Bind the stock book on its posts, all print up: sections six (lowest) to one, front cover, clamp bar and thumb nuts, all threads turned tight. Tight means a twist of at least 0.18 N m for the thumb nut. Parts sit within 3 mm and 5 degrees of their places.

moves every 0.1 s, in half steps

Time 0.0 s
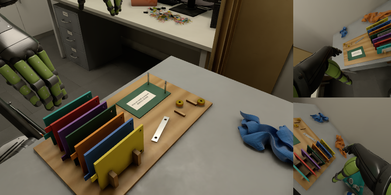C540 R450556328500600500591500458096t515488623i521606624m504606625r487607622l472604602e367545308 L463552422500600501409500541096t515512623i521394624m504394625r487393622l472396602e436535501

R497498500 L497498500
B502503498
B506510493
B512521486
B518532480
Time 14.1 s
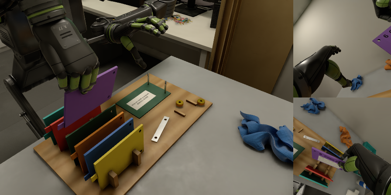C540 R468564338478596519573529438000t515539624i516555625m506545562r490543556l478542551e390544337 L502570386569543441468591528096t515518619i521387620m504385620r487384616l472387596e516564476

R577486494518500521500 L453496456t500506498m500499500
R582490524513502515500 L455494457e476504436
R579496551506502510500 L455496457e472506437
R569496564 L455494457e471502440
R553496560500500500500 L457496460e471508448
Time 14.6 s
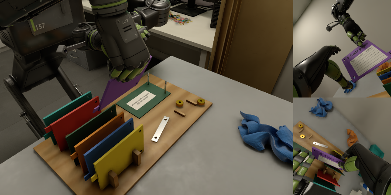C540 R488562348468591527569542441000t515539624i516555625m506545562r490543556l478542551e414536350 L490569374569542441468591528096t515521618i521385619m504385620r487384616l472387596e509566458

R535498546 L463496466e474524464
R519498528e517488517 L475496477e480528480
R508498512 L489498491
L497498500
hold
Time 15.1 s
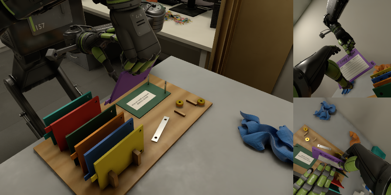C540 R492562352468591528569542441000t515539624i516555625m506545562r490543556l478542551e419534354 L486569369569542441468591528096t515521618i521385619m504385620r487384616l472387596e504570452

hold
L505504496496498501500t500497501i500501500m500501500r500505503l500504503
L512510489491492502500t500493502i500503501m500502500e486532496
L520516483490488504500t500498501i500501500m500501500r500504502e480546496
Rt503512496i502489496 L524516482490488504500t500495502i500502501m500501501e479548497
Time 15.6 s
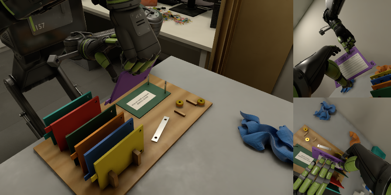C540 R492562352468591528569542441000t515539624i516555625m506545562r490543556l478542551e419534354 L489571366571541443465591521096t515517620i521387619m504386620r488389619l472391599e502575452

L524514482491492502500t500491503i500504502m500502501e483540502
L519512486496496501500t500489503i500505502m500503501e490526504
L510504494t500491503i500505502m500503501
Lt500507498i500496499m500498500
Lt500504499i500497499m500499500
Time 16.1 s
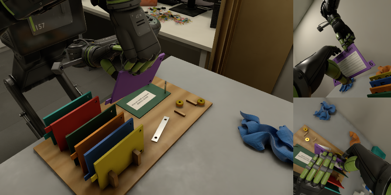C540 R492562352468591528569542441000t516539624i517555625m506545562r490543556l478542551e419534354 L493573364573540444463591517096t515511622i521389621m504388621r488389619l472391599e500581452

L498498501t500497501i500501501m500501501
Lt500496502i500503502m500503502
Lt501493502i501506502m500507501
Lt501495501i501507502m500507501
Li501507502m500507501
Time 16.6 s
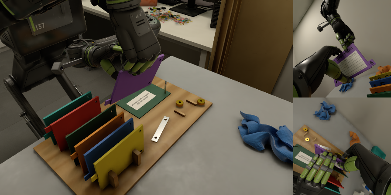C540 R492562352468591528569542441000t516539624i517555625m506545562r490543556l478542551e419534354 L493574363573540444463591517094t516505624i522395623m504395623r488389619l472391599e500581452

Lt501496501i500507502m500507501
Lt501496501i501507502m500507501
Lt500495501i501507502m500507501
Rt500512496 Lt500496500i501507501m500506500
Lt500497500i500507501m500506500
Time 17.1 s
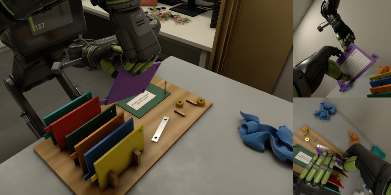C540 R492562352468591528569542441000t516539624i516555625m506545562r490543556l478542551e419534354 L493573364573540444463591517080t516499625i522403625m504405624r488389619l472391599e500581452

Lt500497500m500506500
Lt500496500m500505501
Lm500504501
Lt501496500m500504501
Lm500505501
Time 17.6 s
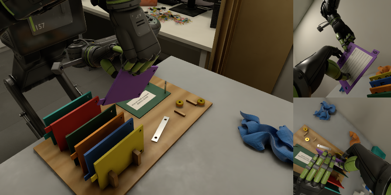C540 R492562352468591528569542441000t516539624i516555625m506545562r490543556l478542551e419534354 L493573364573540444463591517070t517494625i522406625m504412625r488389619l472391599e500581452

Lt501496500i500507501m500505500
Lt500496500m500506500
Lm500506499
Lt500498500m500503500
Li500503500m500499500
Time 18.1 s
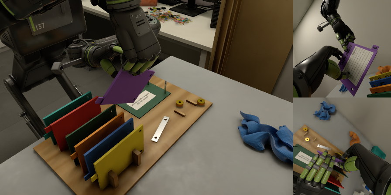C540 R492562352468591528569542441000t516539624i516555625m506545562r490543556l478542551e419534354 L493573364573540444463591517060t517490625i521410626m504419625r488389619l472391599e500581452

hold
hold
hold
hold
L489494509t497515500i500490499m500484500r500512503l499507505
L479488518t498525497i499480496m500473498r500500501l500501500
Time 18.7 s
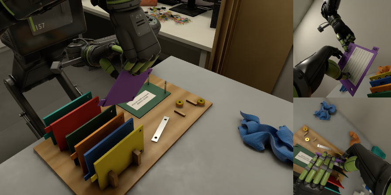C540 R492562352468591528569542441000t515539624i517555625m506545562r490543556l478542551e419534354 L491573365573540444463591517075t516497625i521406626m504409626r488395621l471394601e500581452

L473484521497498500500t498529493i499470490m500471495r500493497l500495496e489516496
L475486517494496502500i500481493e480528496
L481492509490494506500i500493496e472538492
L486498502487492509500t500503498l500496497e464542489
L487502498484490512500i500502501m500499499e457546487
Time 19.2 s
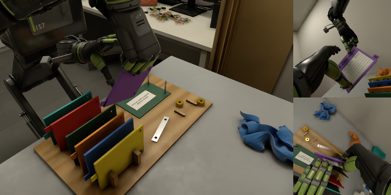C540 R492562352468591528569542441000t515539624i517555625m506545562r490543556l478542551e419534354 L486571367573539444458590508096t515521618i521385618m504385621r487384617l472390598e494589450

L489500496481488511500l499497498e453542485
L489502496479488513500
L488502495479490513500l500499499e469506477
L488502495482490513500e473498476
L489500496482490513500e472500477
